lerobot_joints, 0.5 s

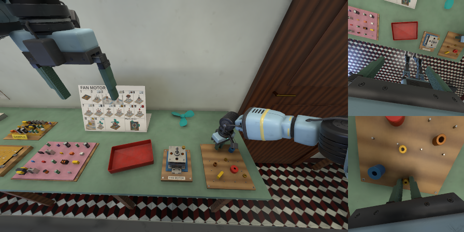R joints 101 33 -116 78 -89 62 20, 533 -243 24, -1 -1 -100, -43 90 0, 19. L joints 130 44 -73 108 118 -115 72, 377 212 463, 0 0 -100, 0 -100 0, 110. Torso joints 479. Base. Head 2 42. Camera 146 3 607, 74 3 -67, 3 -100 0
{"right_j1.pos": 101.1, "right_j2.pos": 33.2, "right_j3.pos": -115.6, "right_j4.pos": 78.1, "right_j5.pos": -88.5, "right_j6.pos": 62.1, "right_j7.pos": 20.3, "right_grip.pos": 17, "left_j1.pos": 129.9, "left_j2.pos": 44.3, "left_j3.pos": -73.5, "left_j4.pos": 107.6, "left_j5.pos": 118.4, "left_j6.pos": -114.6, "left_j7.pos": 72.2, "left_grip.pos": 100, "t1.pos": 479.0, "forward.pos": 0.0, "left.pos": 0.0, "turn_left.pos": 0.0, "pan.pos": 1.9, "tilt.pos": 42.1}

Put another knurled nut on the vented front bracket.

{"right_j1.pos": 102.8, "right_j2.pos": 33.9, "right_j3.pos": -115.0, "right_j4.pos": 80.6, "right_j5.pos": -88.2, "right_j6.pos": 63.5, "right_j7.pos": 16.6, "right_grip.pos": 10, "left_j1.pos": 129.9, "left_j2.pos": 44.4, "left_j3.pos": -73.5, "left_j4.pos": 107.6, "left_j5.pos": 118.4, "left_j6.pos": -114.6, "left_j7.pos": 72.2, "left_grip.pos": 100, "t1.pos": 479.0, "forward.pos": 0.0, "left.pos": 0.1, "turn_left.pos": 0.0, "pan.pos": 1.9, "tilt.pos": 42.1}
